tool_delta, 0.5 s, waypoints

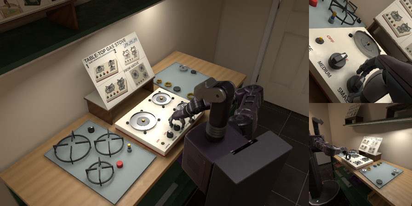R 119 1004 1021, 0 100 1, -92 -1 40, 43, tips 13 11 105, 20 67 106, 5 67 105, -8 36 49, -19 34 45. Base. Camera 1873, 0 64 77, 100 0 0

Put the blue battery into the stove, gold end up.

R499500468500500500501t499500500i499501500m500501500r500499505l500500504 B500500500
